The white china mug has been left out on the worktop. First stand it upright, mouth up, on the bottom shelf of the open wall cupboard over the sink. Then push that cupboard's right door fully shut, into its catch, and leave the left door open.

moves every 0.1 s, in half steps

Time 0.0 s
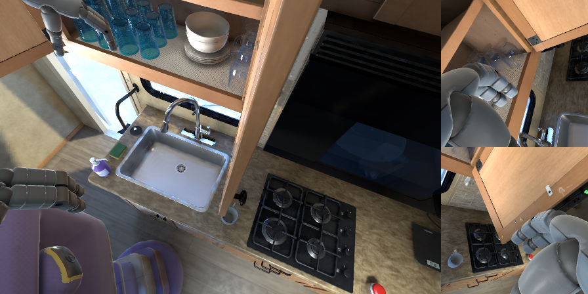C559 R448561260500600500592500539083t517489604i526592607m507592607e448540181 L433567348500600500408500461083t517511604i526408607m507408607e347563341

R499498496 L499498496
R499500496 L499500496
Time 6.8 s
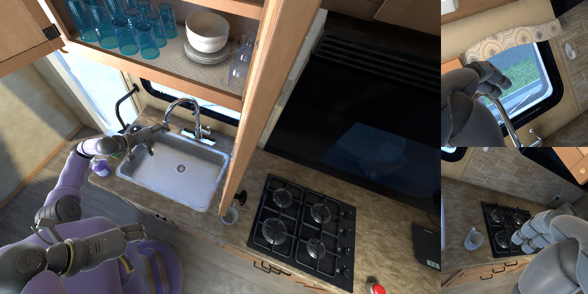C559 R448639260500600500592500539083t517489604i526592607m507592607e461626190 L448689363556582515455545423083t517523597i526396600m507396600e355710358

L551570452489474480500e553552492
L556562440486476483500e582560489
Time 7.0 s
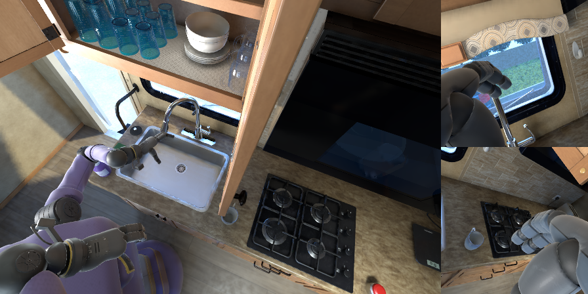C559 R448639260500600500592500539083t517489604i526592607m507592607e461626190 L454697357560578517465544417083t517523597i526396600m507396600e360715357

L558556430484478485500e604566480
R499500496 L557552423483480488500
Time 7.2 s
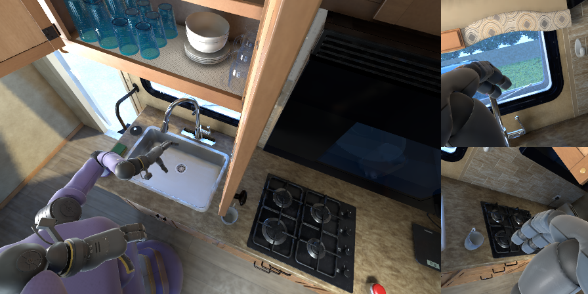C559 R448639260500600500592500539083t517489604i526592607m507592607e461625190 L460703350563576517474540412083t517523597i526396600m507396600e371722355

L555550421482482489500
L557550420482482489500
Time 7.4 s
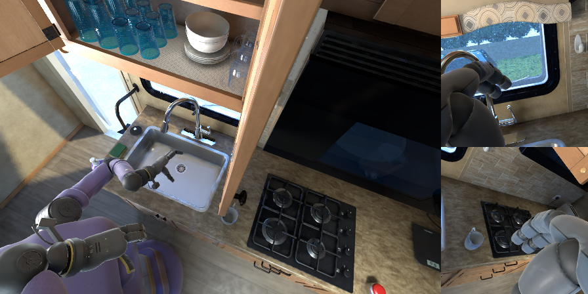C559 R448640260500600500592500539083t517489604i526592607m507592607e461626190 L466709342565575516482535408083t517523597i526396600m507396600e383729351

L555550421483482491500
L555550421483482491500e586542437
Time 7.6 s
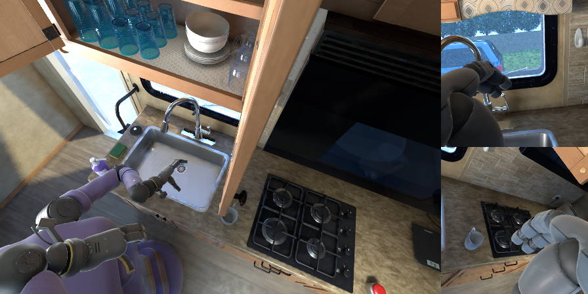C559 R448640260500600500592500539083t517489604i526592607m507592607e461625190 L473715333566573516489530405083t517523597i526396600m507396600e393735344

L555550421483482491500e576538432
L555550421482480492500e569544416
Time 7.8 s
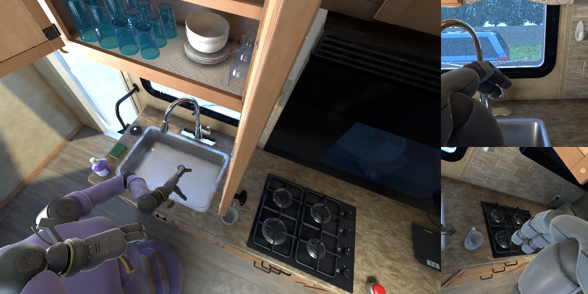C559 R448640260500600500592500539083t517489604i526592607m507592607e461626190 L479720325567572516497524403083t517523597i526396600m507396600e401739337

L557550423481480491500e559550399
L555554424482482489500e544556383
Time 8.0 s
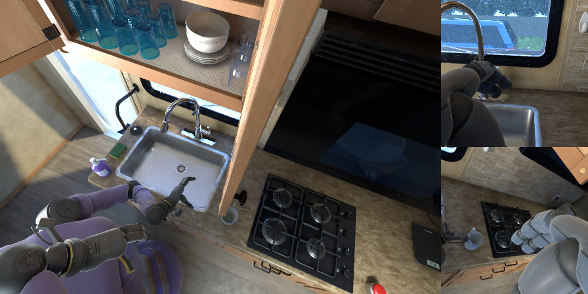C559 R448639260500600500592500539083t517489604i526592607m507592607e461625190 L485726317569571516505517402083t517523597i526396600m507396600e408744326

L558556430485484492500e534546389
L562560434485484492500e532526408
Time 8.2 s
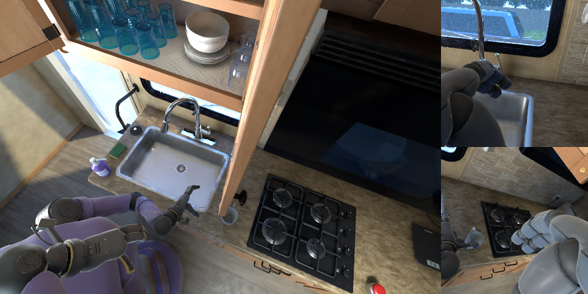C559 R448640260500600500592500539083t517489604i526592607m507592607e461626190 L492732310570570516512511401083t517523597i526396600m507396600e412749314

L562560437486484491500e530510423
L562560437486484491500e530504426
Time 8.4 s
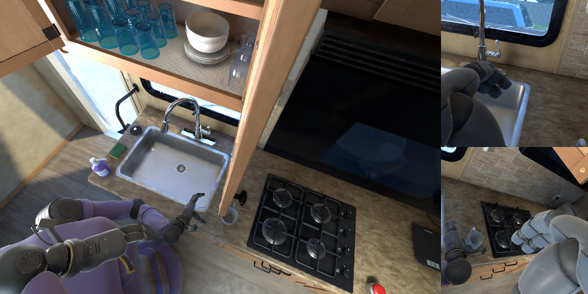C559 R448639260500600500592500539083t517489604i526592607m507592607e461626190 L499739303571568517518506402083t517523597i526396600m507396600e415751305

L563560453488488492500e526496440
L562562475493494496500e526486475
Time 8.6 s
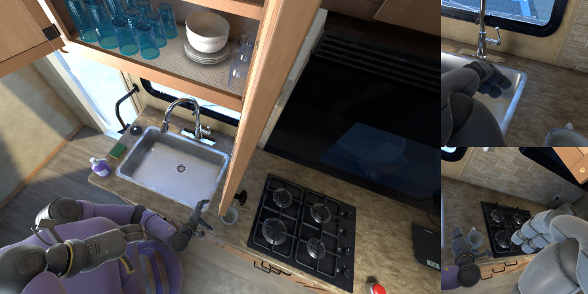C559 R448639260500600500592500539083t517489604i526592607m507592607e461625190 L506746299572567517522501402083t517523597i526396600m507396600e418750298

L553556495497498497500e523482498
L538544506e517488501
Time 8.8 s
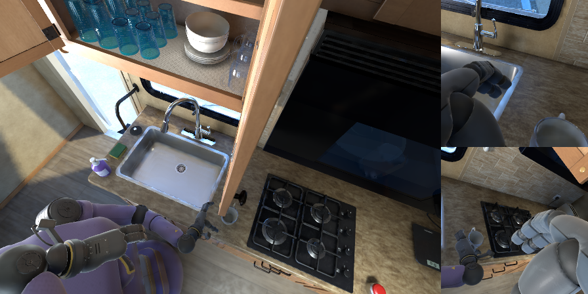C559 R448640260500600500592500539083t517489604i526592607m507592607e461626190 L511752299572567517523501403083t517523597i526396600m507396600e421748298

L521522505
L506506503
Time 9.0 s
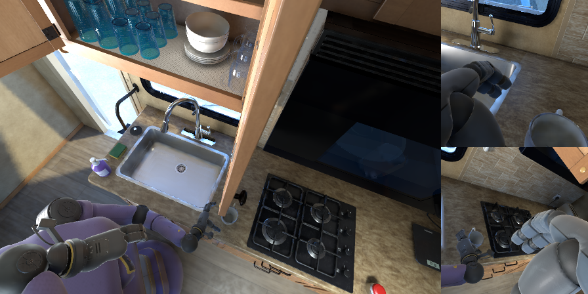C559 R448640260500600500592500539083t517489604i526592607m507592607e461626190 L513755299572567517523500403083t517523597i526396600m507396600e421748298

hold
L497498500
hold
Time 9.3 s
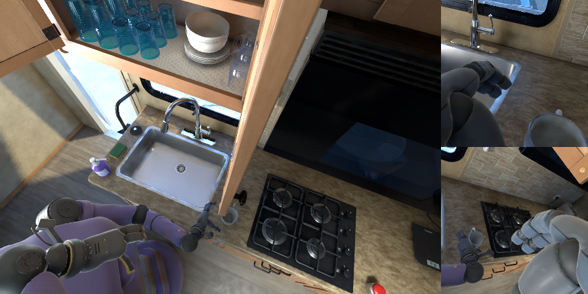C559 R448639260500600500592500539083t517489604i526592607m507592607e461626190 L513755299572567517523500403083t517523597i526396600m507396600e421748298

L510512499e510490505
L526530498e520480506
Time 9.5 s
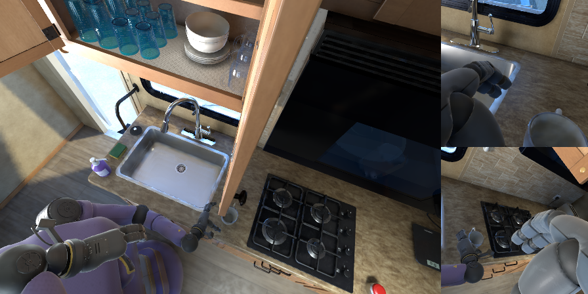C559 R448639260500600500592500539083t517489604i526592607m507592607e461626190 L514756299572567517523500403083t517523597i526396600m507396600e422747298

L537542501e528474504
L542546504e531470501
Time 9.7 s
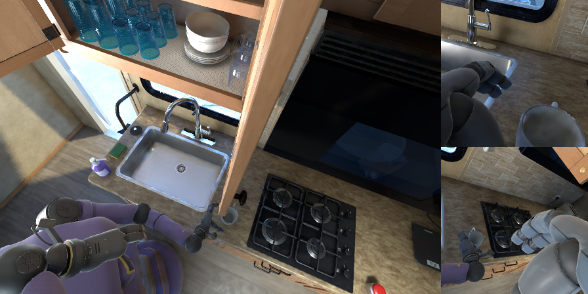C559 R448640260500600500592500539083t517489604i526592607m507592607e461625190 L518761300572567517523500403083t517523597i526396600m507396600e425745299

L544544506e537462498
L544540506e540458496
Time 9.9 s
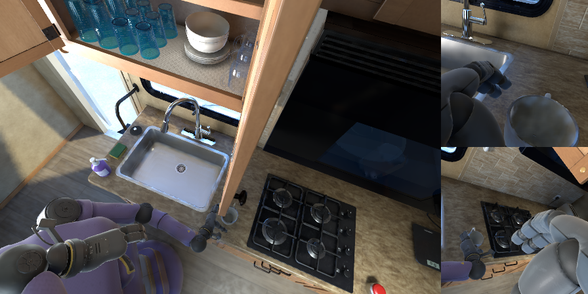C559 R448640260500600500592500539083t517489604i526592607m507592607e461625190 L523766301572567517523500403083t517523597i526396600m507396600e428741299

L538534506e537460490
L531528507e533466483
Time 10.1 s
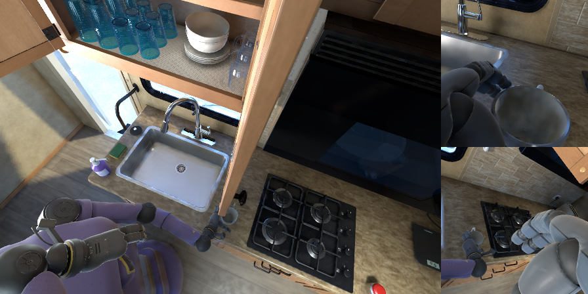C559 R448640260500600500592500539083t517489604i526592607m507592607e461626190 L527770301572567517523500403083t517523597i526396600m507396600e432737298

L520516504e520476484
hold
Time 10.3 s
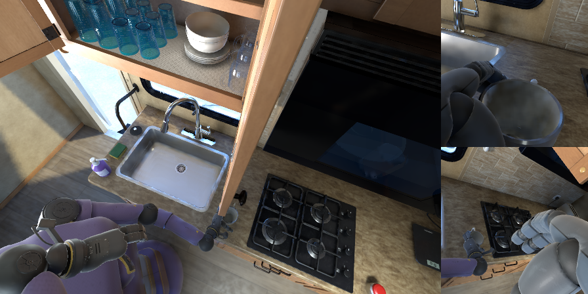C559 R448639260500600500592500539083t517489604i526592607m507592607e461625190 L530772302572567517523500403083t517523597i526396600m507396600e434734296

hold
hold
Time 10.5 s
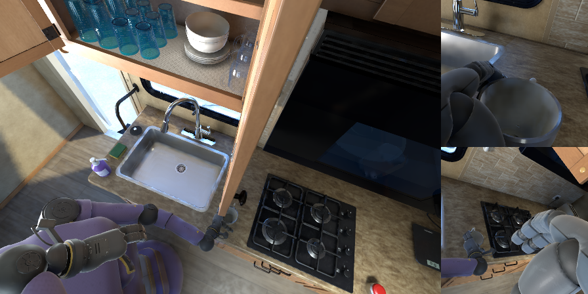C559 R448640260500600500592500539083t517489604i526592607m507592607e461625190 L530773302572567517523500403083t517523597i526396600m507396600e434734296

hold
hold
L496494498
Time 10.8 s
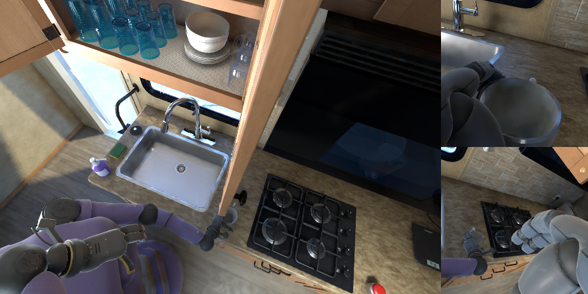C559 R448640260500600500592500539083t517489604i526592607m507592607e461625190 L530773302572567517523500403083t517523597i526396600m507396600e434734296

hold
hold
Li500501500m500502501
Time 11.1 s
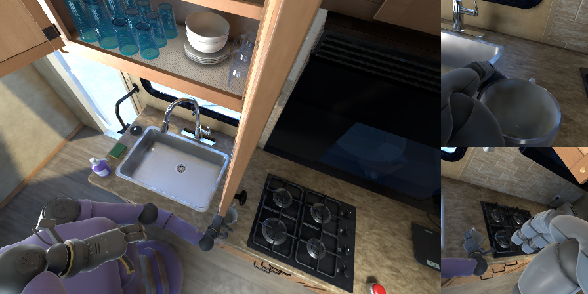C559 R448640260500600500592500539083t517489604i526592607m507592607e461625190 L530772302572567517523500403083t517523597i526396600m507396600e434734296

Lt500495503m500506503
hold
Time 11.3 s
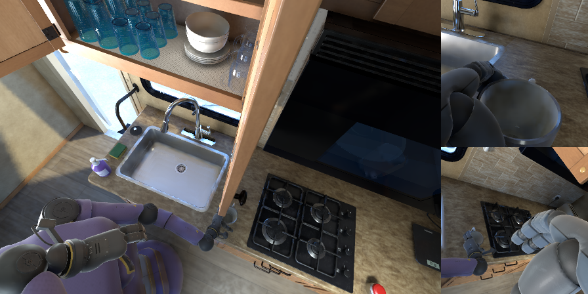C559 R448640260500600500592500539083t517489604i526592607m507592607e461625190 L530772302572567517523500403083t517521599i526398600m507398600e434734296

L499496499m500505503
Lm500505503
hold
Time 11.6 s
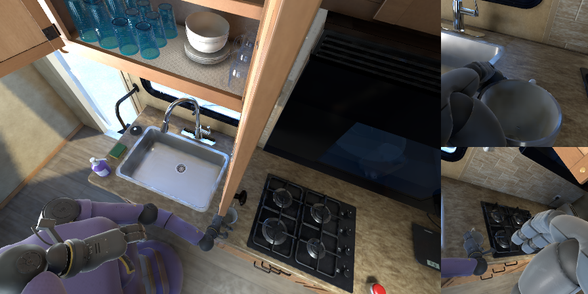C559 R448640260500600500592500539083t517489604i526592607m507592607e461625190 L530772302572567517523500403083t517518600i526399601m507399601e434734296

Lt500499501m500499500
Lt500501499i500502500m500501500
Lt500495502i500506502m500503501
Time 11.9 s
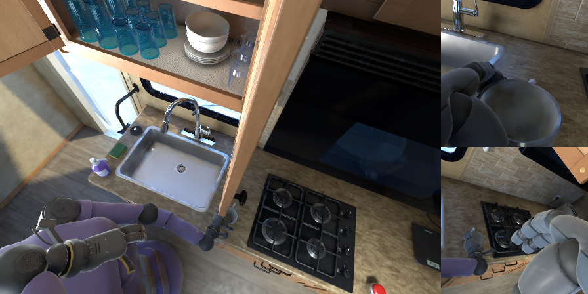C559 R448640260500600500592500539083t517489604i526592607m507592607e461625190 L530772302572567517523500403083t517518600i526399601m507399601e434734296

Lt500488504i500512503m500506502
Lt500485504i500513503m500506502
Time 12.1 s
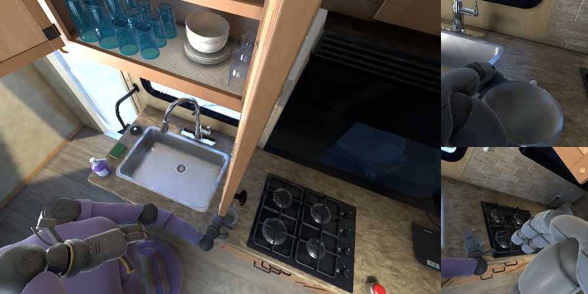C559 R448640260500600500592500539083t517489604i526592607m507592607e461625190 L530772302572567517523500403083t517511603i526404603m507404603e434734296

Lt500487503i500512503m500505502
Lt500491502i500510503m500503502
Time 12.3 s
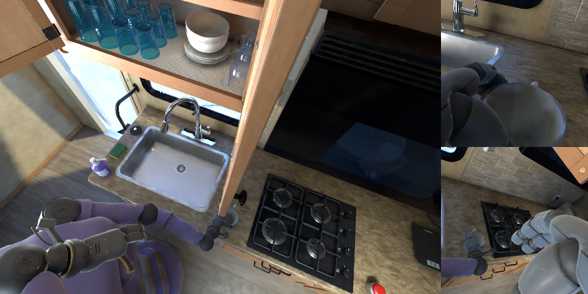C559 R448640260500600500592500539083t517489604i526592607m507592607e461625190 L530772302572567517523500403081t516504604i526408604m507408604e434734296

Lt500493501i500509502m500502501
Lt501492501i500510502m500503501
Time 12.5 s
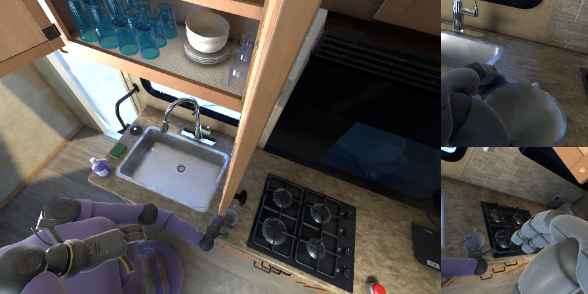C559 R448640260500600500592500539083t517489604i526592607m507592607e461625190 L530772302572567517523500403080t516504605i526409604m507409604e434734296

L496486501t501485503i500517503m500510503
L491466505t502477502i500524501m500517502e505490526
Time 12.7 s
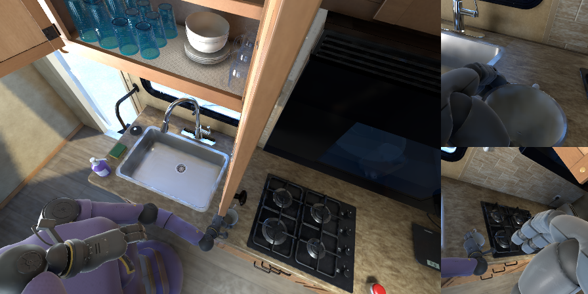C559 R448640260500600500592500539083t517489604i526592607m507592607e461625190 L530771302572567517523500403079t515505605i526410605m507410605e434734297

L485440511500500500500t502476502i500523501
L477418516t503475502i500520501m500513501
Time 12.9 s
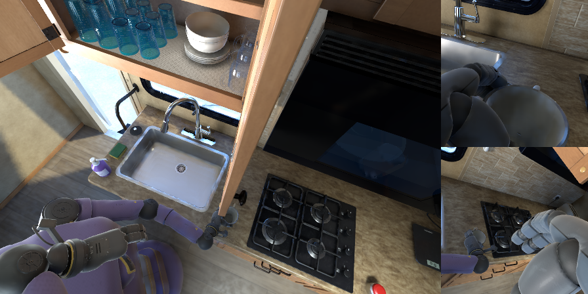C559 R448640260500600500592500539083t517489604i526592607m507592607e461626190 L528764304572567517523500403079t515506605i526412606m507412606e434733301

L465406524t504475502
L456404532500502500500
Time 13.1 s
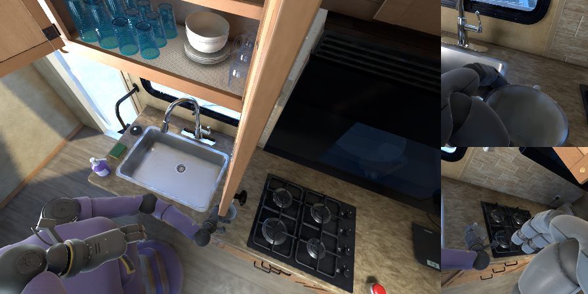C559 R448639260500600500592500539083t517489604i526592607m507592607e461625190 L524754306572567517523500403079t515506605i526411606m507411606e432732307

L452408539
L446412545501502499500e475486567
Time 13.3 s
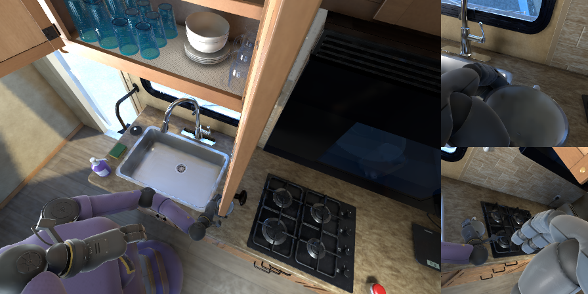C559 R448640260500600500592500539083t517489604i526592607m507592607e461625190 L519745311572567516522500402079t515506605i526411606m507411606e430732314

L442416546501502499500e472482567
L439418546500504500500e469480564
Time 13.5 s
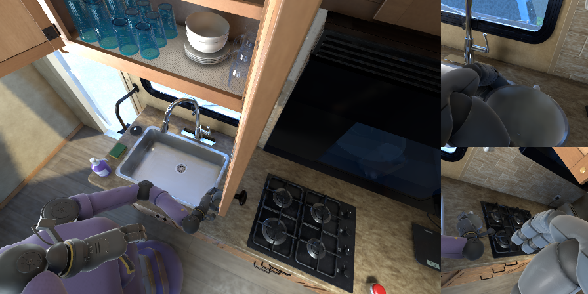C559 R448640260500600500592500539083t517489604i526592607m507592607e461625190 L513736316573567515521500402079t515506605i526411606m507411606e427730322

L439418546e468480560
L439420546500502500500t505475502i500520500e470478556
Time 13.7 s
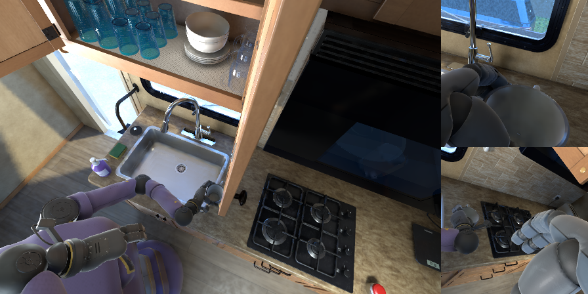C559 R448640260500600500592500539083t517489604i526592607m507592607e461625190 L507728321573567514520500402079t515506605i526411606m507411606e423728328

L440420547501502499500e470470556
L442418546501502499500e468462557
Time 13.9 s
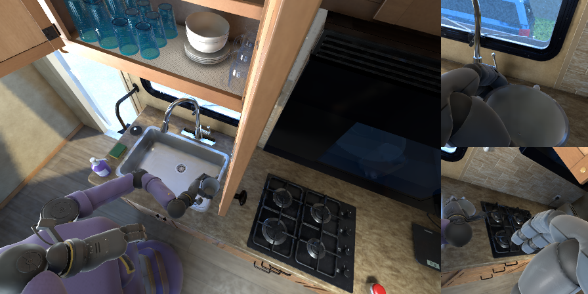C559 R448640260500600500592500539083t517489604i526592607m507592607e461625190 L500720326573567514519500402079t517506605i526411606m507411606e420725334

L442418543501504501500e468450557
L442416543501504501500e462422568
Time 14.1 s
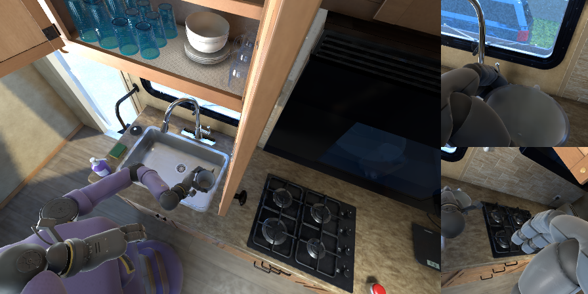C559 R448640260500600500592500539083t517489604i526592607m507592607e461625190 L494711331573567512517500401079t517506605i526411606m507411606e416720340

L443414542e456404571
L445412540500502500500e454410559
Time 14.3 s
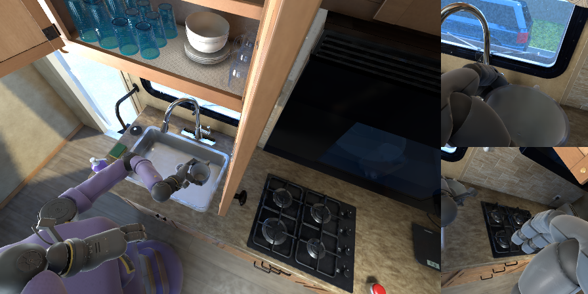C559 R448640260500600500592500539083t517489604i526592607m507592607e461625190 L488703336573567512517500401079t517506605i526411606m507411606e411710348

L446412539e453426544
L446412539500502500500e455436534
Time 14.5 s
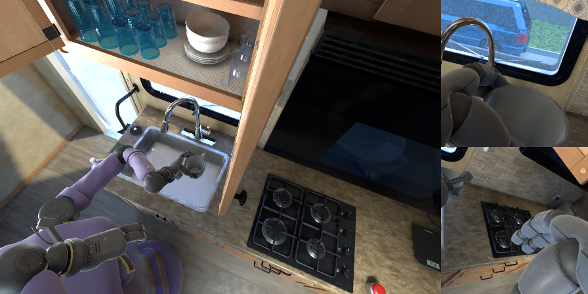C559 R448639260500600500592500539083t517489604i526592607m507592607e461625190 L483693341573567511516500401079t517506605i526411606m507411606e406702353

L448410538501502499500e457446527
L448410538503504500500e451440524
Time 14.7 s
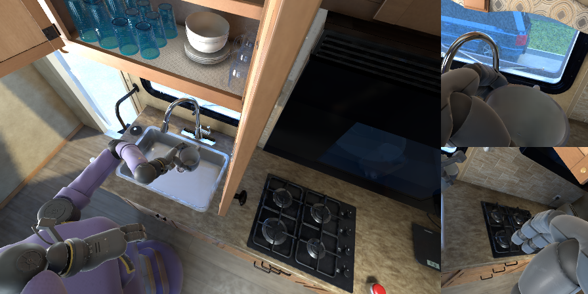C559 R448640260500600500592500539083t517489604i526592607m507592607e461626190 L477684345573567511515500401079t517506605i526411606m507411606e401696356

L448408538e440426523
L448410538e436424519
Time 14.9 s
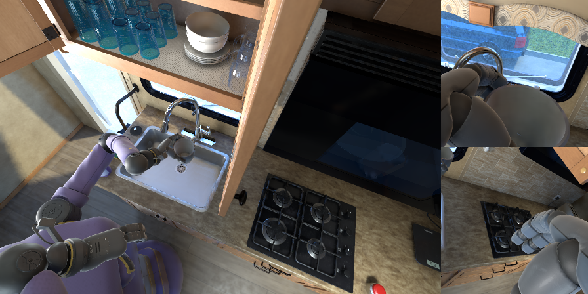C559 R448640260500600500592500539083t517489604i526592607m507592607e461626190 L472675350573567510514500401079t517506605i526411606m507411606e395688359

Re501500501 L448412538500502500500e436430510
L448410538e445444505
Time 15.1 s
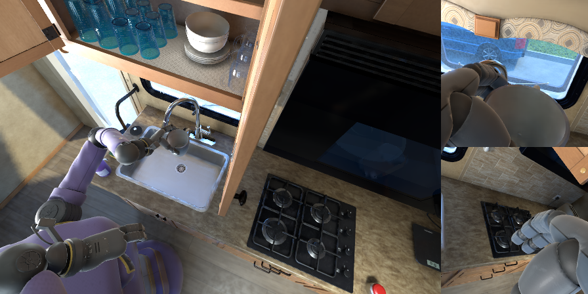C559 R448639260500600500592500539083t517489604i526592607m507592607e461625190 L466666354573567510513500401079t517506605i526411606m507411606e388680360

L449414536500502500500e460462501
L454418532503502500500e473476500
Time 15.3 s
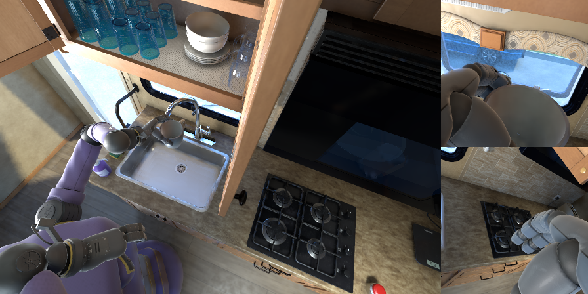C559 R448640260500600500592500539083t517489604i526592607m507592607e461626190 L461657358573567509512500401079t517506605i526411606m507411606e383676361

L461432526503502500500t503474501i500519500e485480498
L471448519e489488500
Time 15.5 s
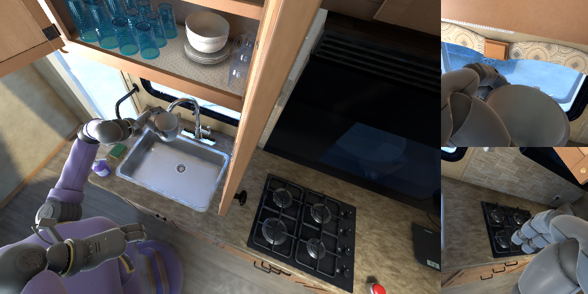C559 R448640260500600500592500539083t517489604i526592607m507592607e461626190 L458651361573567509512500401079t517506605i526411606m507411606e381674360

L481468509e494494500
L491484503500500500500e497496500
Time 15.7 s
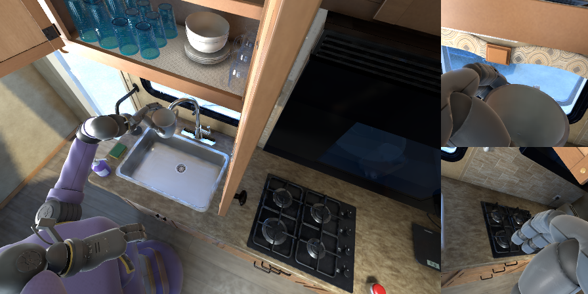C559 R448640260500600500592500539083t517489604i526592607m507592607e461626190 L456649363573567509512500401079t517505605i526410606m507411606e380673360

hold
hold
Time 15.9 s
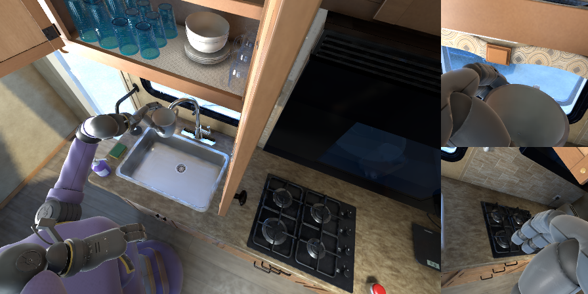C559 R448640260500600500592500539083t517489604i526592607m507592607e461625190 L456648363573567509512500401079t517505605i526410605m507410605e380672360

hold
L497496494
R499496496 L497494494
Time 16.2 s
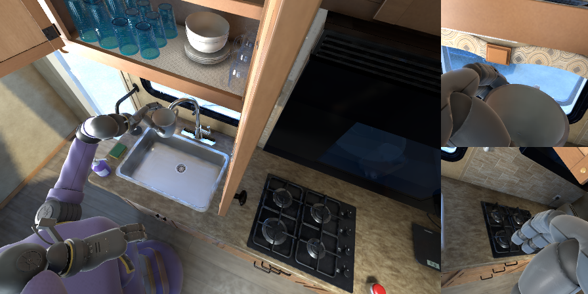C559 R448640260500600500592500539083t517489604i526592607m507592607e461625190 L456649363573567509512500401079t517505605i526410605m507410605e380672360

R496490496 L497488494
R496480496e501488504 L497476494e516496499
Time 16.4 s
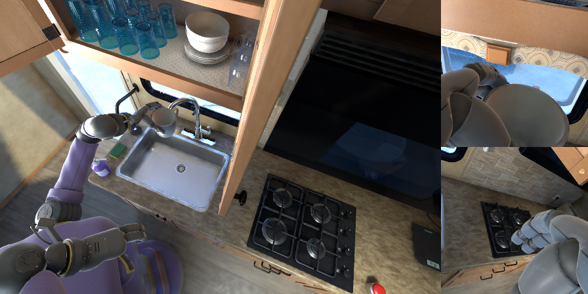C559 R448638260500600500592500539083t517489604i526592607m507592607e461625190 L456647362573567509512500401079t517505605i526410605m507410605e380672360

R496468496e503474506 L496464496e521488499
R497456494501500499500e503464503 L496454496m500515501e519478496
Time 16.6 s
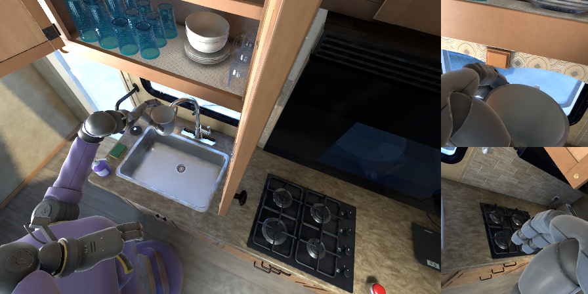C559 R448634260500600500592500539083t517489604i526592607m507592607e461622190 L456643362573567509511500401079t517505605i526410605m507410605e383671360

R497450494e497460503 L496448496e517468495
R499446496e494458503 L499442496e514460495
